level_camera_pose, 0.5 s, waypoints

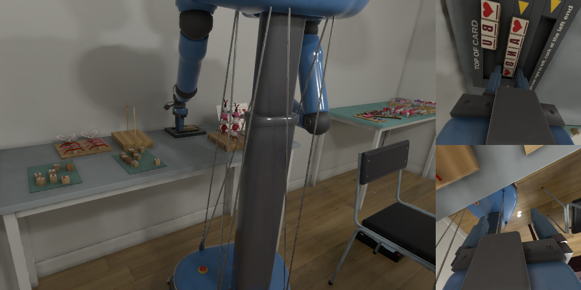R 280 419 1319, 0 100 0, 94 0 34, 94. L -198 479 1595, 0 100 0, 53 0 -85, 32. Base. Camera 512, 2 34 94, 100 -6 0
R570605580500600500594500534094 L450620649500600500553500415032 B500500500

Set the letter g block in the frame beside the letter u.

L449611645
